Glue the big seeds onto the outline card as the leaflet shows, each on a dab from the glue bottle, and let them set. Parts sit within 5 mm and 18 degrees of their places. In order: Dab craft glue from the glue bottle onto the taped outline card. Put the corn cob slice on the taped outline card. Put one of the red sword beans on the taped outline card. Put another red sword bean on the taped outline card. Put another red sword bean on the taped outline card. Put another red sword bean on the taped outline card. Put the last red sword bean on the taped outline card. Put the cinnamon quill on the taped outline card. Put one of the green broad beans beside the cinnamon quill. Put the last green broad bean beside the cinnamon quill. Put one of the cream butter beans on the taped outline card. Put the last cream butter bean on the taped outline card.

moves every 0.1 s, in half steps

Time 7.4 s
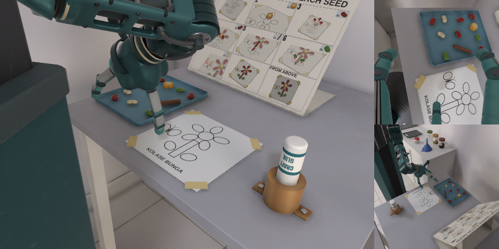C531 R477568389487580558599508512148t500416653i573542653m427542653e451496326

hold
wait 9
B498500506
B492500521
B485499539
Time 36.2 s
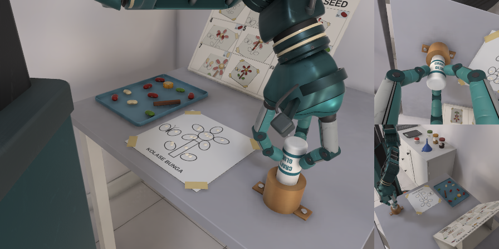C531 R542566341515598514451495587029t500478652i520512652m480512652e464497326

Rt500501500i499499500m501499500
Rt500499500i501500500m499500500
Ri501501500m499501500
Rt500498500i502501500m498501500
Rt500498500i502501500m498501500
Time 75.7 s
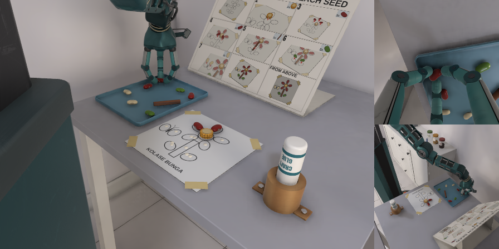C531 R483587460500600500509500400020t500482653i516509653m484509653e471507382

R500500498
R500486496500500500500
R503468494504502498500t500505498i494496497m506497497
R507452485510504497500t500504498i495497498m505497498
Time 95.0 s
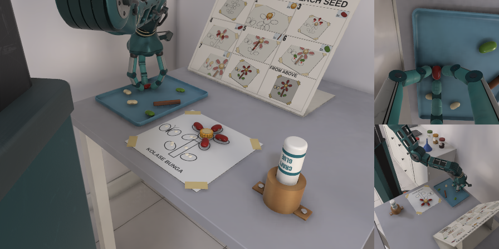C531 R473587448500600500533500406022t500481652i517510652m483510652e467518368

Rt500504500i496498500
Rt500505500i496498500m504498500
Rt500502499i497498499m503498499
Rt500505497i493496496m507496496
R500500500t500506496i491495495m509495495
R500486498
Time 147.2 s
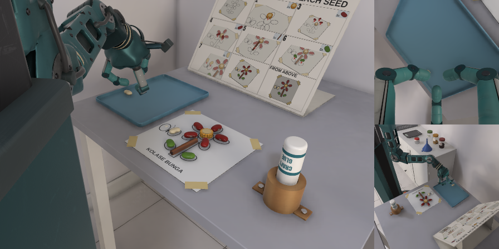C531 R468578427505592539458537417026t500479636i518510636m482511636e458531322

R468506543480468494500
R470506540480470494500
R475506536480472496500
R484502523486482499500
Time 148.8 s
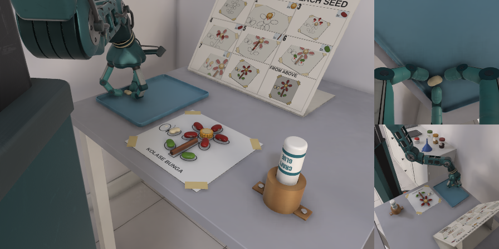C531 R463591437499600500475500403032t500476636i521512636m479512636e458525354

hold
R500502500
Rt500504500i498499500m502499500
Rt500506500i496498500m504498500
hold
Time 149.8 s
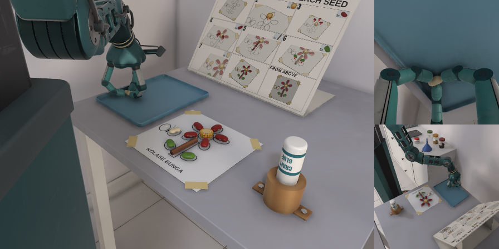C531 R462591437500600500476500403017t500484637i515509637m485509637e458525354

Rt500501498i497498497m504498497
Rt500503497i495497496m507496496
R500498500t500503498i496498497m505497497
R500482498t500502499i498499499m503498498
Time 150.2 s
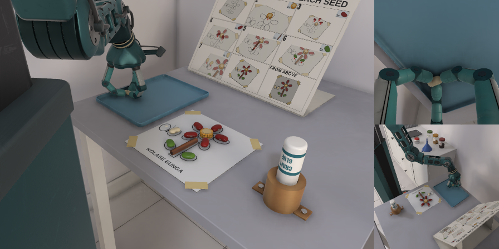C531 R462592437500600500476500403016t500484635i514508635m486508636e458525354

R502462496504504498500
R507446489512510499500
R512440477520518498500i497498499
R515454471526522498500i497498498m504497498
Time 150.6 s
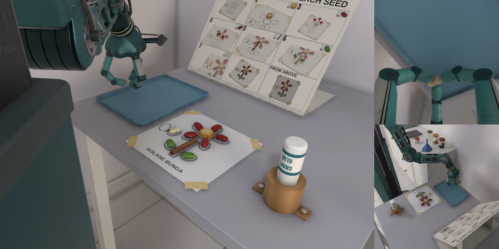C531 R464581435501600509469508405016t500483636i514508636m486508636e458528347

R517474467530524501500t500503498i496497497
R517490467530526503500m505497497
R519498468530526503500
R519500468528526502500
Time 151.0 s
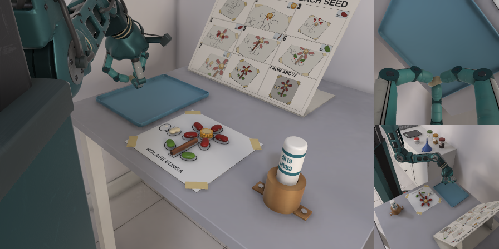C531 R468578429503595530452527417016t500484635i514508635m486508636e458531331

R519500466526528504500i497498499m504497498
R519500462523530508500t500501499i498498499m503498498
R522502460521532510500t500502499i498498499
R526502458515534511500m503497498
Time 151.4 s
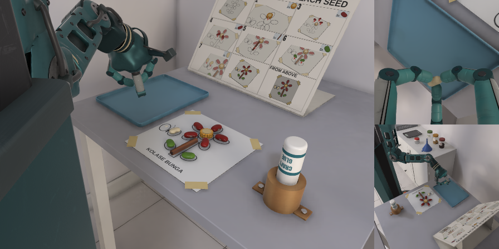C531 R472578421506589545434537435016t500483635i514508636m486508636e458531318

R526502456511536511500m503497498
R528500456505536512500
R526502456499536514500
R526502458495536516500
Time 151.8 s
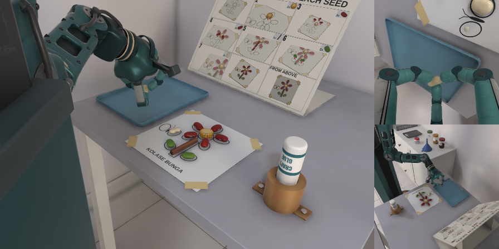C531 R478578412510588547416533456016t500483635i514508636m486508636e458530311

R526504458493536515500
R526504460489534515500
R524506460487534515500
R523504464485534515500
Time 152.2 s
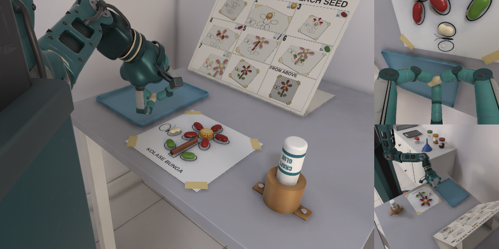C531 R484579403511592538405520478016t500483635i514508636m486508636e458530311

R523506464483532513500t500502499i498498499m503497498
R523506466481530512500i498498498m503497497
R521506468481530510500i498498499m502497498
R514504481488518505500i498497498m503497498
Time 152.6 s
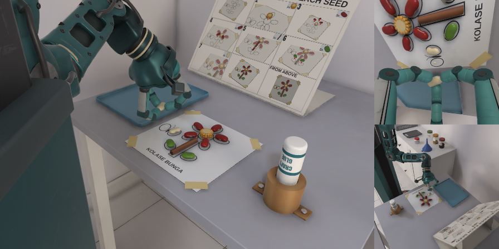C531 R488580395509597524400510499016t500483635i514508635m486508636e457530315

R505502494494506501500i498498499m502497498
R500500498i498498499m502497498
Ri498498499m502497498
R500502500498500502500i498498498m502497498
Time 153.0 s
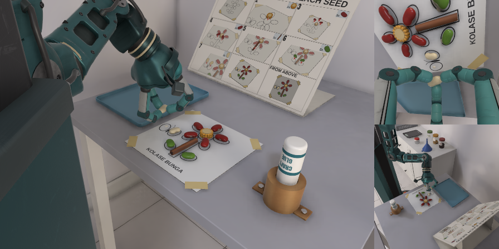C531 R489580394509597521400509501016t500483635i514508636m486508636e457531317

R503518506489496509500i498498498m502497498
R505534512481490514500i498498498m502497498
R507542515481488514500i498498499m502497498
R505542510485492513500i498497499m503496498
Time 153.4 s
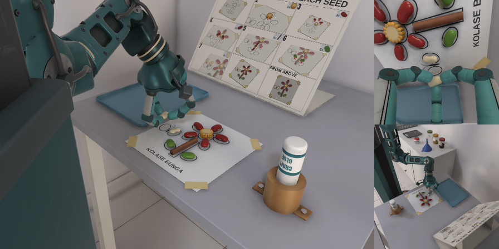C531 R489585395501599512400502496016t500483635i514508635m486508636e458531324

R501534506491496507500i497497498m504496497
R500524502496498504500i498497498m503496498
R500512500i499498499m502497498
Ri499498499m502497499
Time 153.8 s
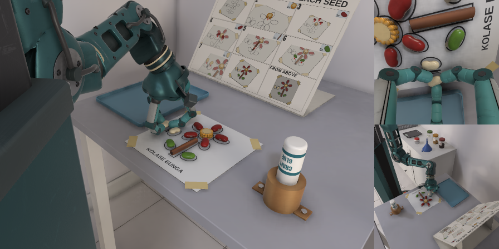C531 R490591396496600506400496493016t500483636i514508635m486508635e459531327

Ri498497498m502497498
Rt500503499i497497498m503496498
Rt500503498i497496497m504496497
R500500500500506498500i497496498m504496498
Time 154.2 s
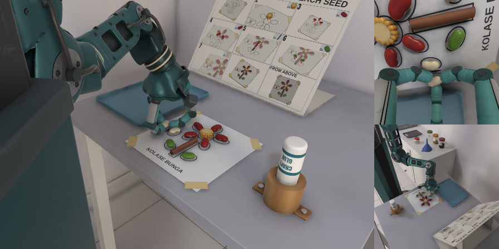C531 R490592396495600506400496493016t500484636i514508635m486508635e459531327

R500498500498512498500t500503498i497496498m503496498
R500498500498518500500i497496498m503496498
R500500502500522500500t500502499i499498499m502497499
R500502502500516500500i499498499m502497499
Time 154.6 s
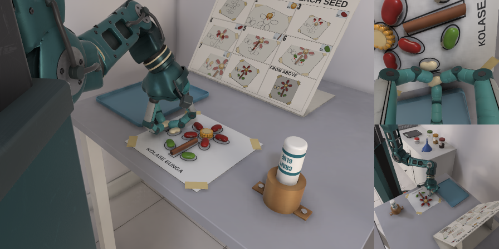C531 R490591396497600507400496505016t500484635i514508635m486508636e459531329

R500504500i499498499m502497498
Ri499497499m502497498
Ri498497499m502496498
Rt500503498i497496498m503496498
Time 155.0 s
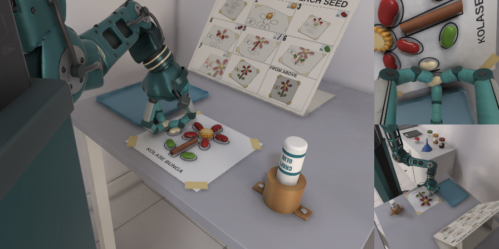C531 R490591396497600507400496508016t500484635i514508636m486508635e459531330

Ri497496497m504495497
R500504498i497496497m504495497
R498504498i497496497m503495497
Ri497496498m503495498
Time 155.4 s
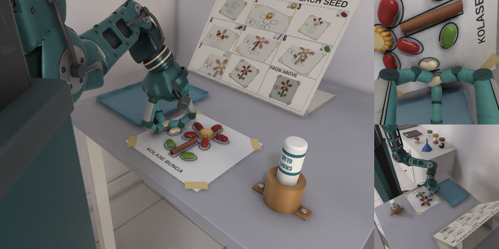C531 R490592396497600507400496508015t500484635i514508635m486508635e459531329

Ri497496498m503495498
R498504496i497496498m503495498
Ri497496498m503495498
Ri497496498m503495498
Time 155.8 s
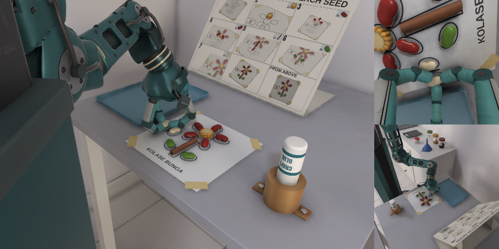C531 R490592396497600507400496508015t500484635i514508635m486508635e459531329

Ri497496498m503495498
Ri497496497m503495497
Rt500502499i498497498m502496498
Rt500501500i499499500m501499500
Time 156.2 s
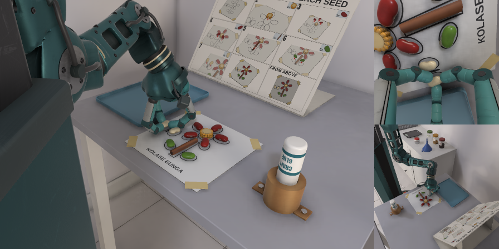C531 R490592396497600507400496508015t500484635i514508635m486508635e459531329

R498502498t500499500i501500500m499500500
Rt500498500i501501500m499501500
Rt500498500i502501500m498501500
Rt500497500i502501500m498501500
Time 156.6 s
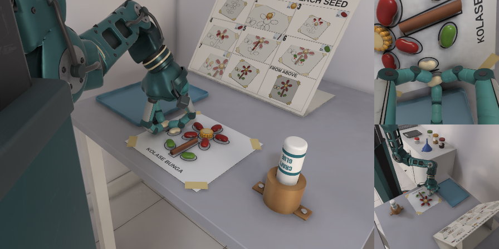C531 R489592396497600507400496508019t500482635i515509636m484509636e459531329

Rt500497500i502501500m497501500
Rt500497501
Rt500497501m498501500
Rt500497501m498501500
R500500498t500496502
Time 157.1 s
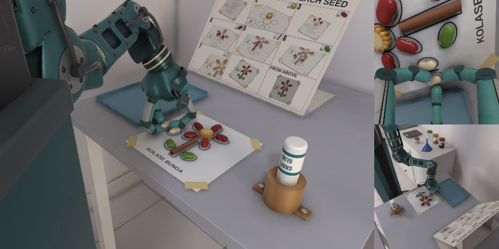C531 R489592396497600507400496508024t500480634i517510636m482511635e459531329

R500498498
R500494498m501499500
R502482496
R502464498502500498500
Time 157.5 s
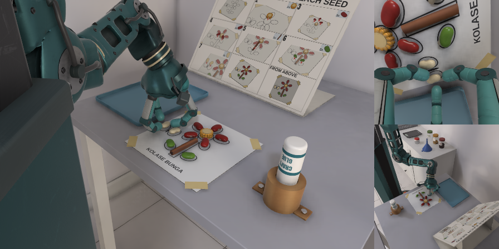C531 R489589396497600506400496508025t500477636i517510636m482510635e459531329

R506438499504500496500t500501500i501501500
R512418495509500493500m500500501
R521408490515500487500m499500501
R527406486520498484500
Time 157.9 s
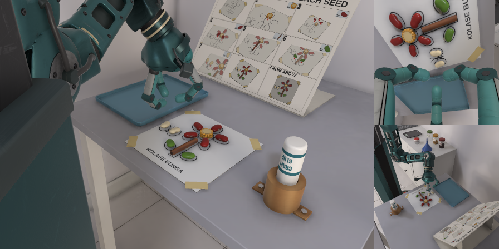C531 R493571395504599515400503508025t500478636i518510636m482510636e459531326

R536412483522498478500
R542422480524498476500
R552436476522498474500
R561452473521498472500
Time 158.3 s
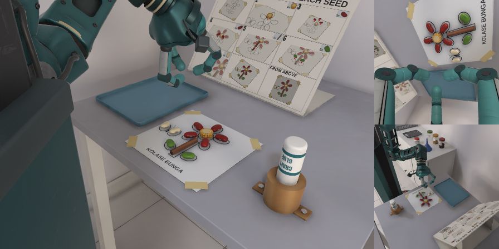C531 R501557391518594529402517507026t500478636i518510636m482511636e456531317

R558476475514498475500
R548494480510498481500
R527502488
hold
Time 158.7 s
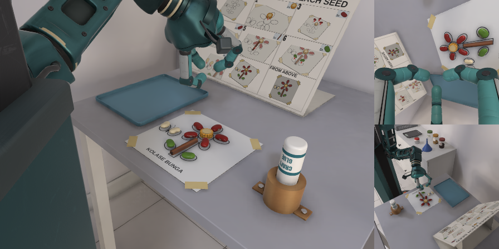C531 R512554387530588537405529508026t500478636i518510636m482511636e452530310

R502500500
hold
R500500500t500497500i503502500m497502500
Rt500492500i508505500m492504500
Rt500488504i512507505m488507505
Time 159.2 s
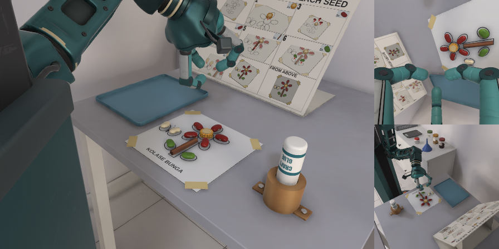C531 R512554387530588537405529508036t500473636i523513636m477513636e452530310

Rt500487509i515508512m485508512
Rt500485515i512507514m485509515
Rt500484512i513508510m486508510
Rt500483506i516509505m485508505
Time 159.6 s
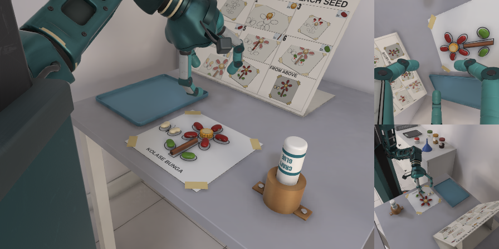C531 R512554387530588537405529508077t500453652i540523651m458524652e452530310

Rt500484501i517510502m485509501
Rt500480500i517510501m484509501
Rt500481500i516509500m484509500
Rt500480500i516509500m484509500
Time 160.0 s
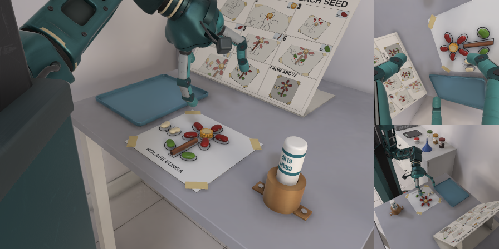C531 R512554387530588537405529508125t500429653i561536653m438536653e452530310

Rt500486500i514508499m486508499
hold
Rt500494500i504502500
hold
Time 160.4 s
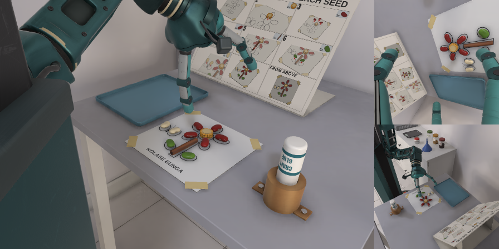C531 R512554387530588537405529508148t500417653i573542652m427542652e452530310

Rt500499499
Rt500501500
hold
hold
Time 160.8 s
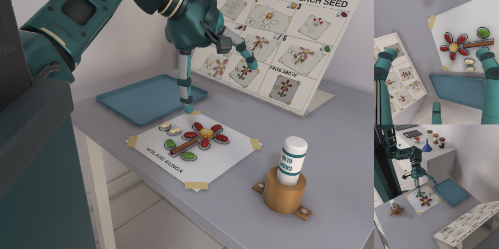C531 R512554387530588537405529508148t500416653i573542653m427542652e452530310

hold
hold
hold
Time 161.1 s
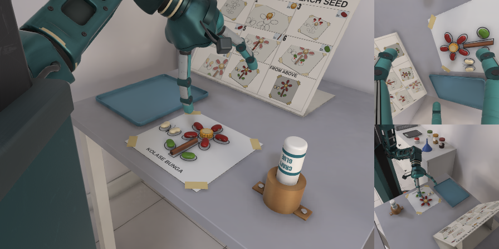C531 R512554387530588537405529508148t500416653i573542653m427542652e452530310

hold
hold
hold
hold
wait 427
done
